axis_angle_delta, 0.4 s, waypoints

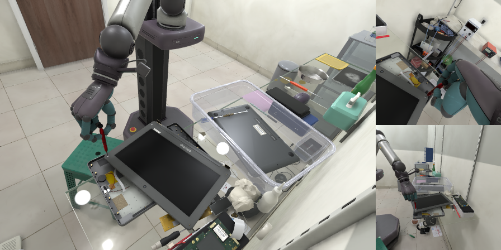R 504 -564 94, 19 -4 -98, 28 -96 9, 1, tips 18 35 106, 19 55 108, 7 45 63, -11 43 56, -22 42 51. Camera 878 -664 503, -48 53 -70, 65 75 12

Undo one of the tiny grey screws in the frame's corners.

position: 0.1 -0.1 0.0; rotation: -0.01 -0.01 1.00 19.4; gripper: 0.0; thumb: 0.0 0.6 -0.3; index: 0.1 -0.5 -0.2; middle: 0.0 0.0 0.0; ring: 0.0 0.0 0.0; little: 0.0 0.0 0.0
